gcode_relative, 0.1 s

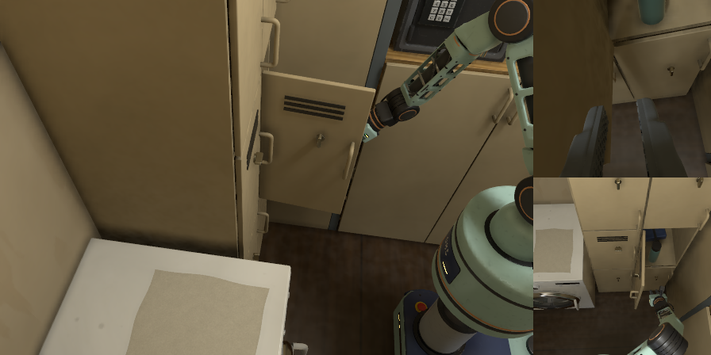R 504 -290 909, 70 10 -71, 7 -100 -7, 22. Camera 616 673 1909, 6 -62 -78, -99 -14 3

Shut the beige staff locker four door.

G91 G1 X-16.4 Y13.6 Z10.3 A-0.4 B2.2 C-1.3 S21.8
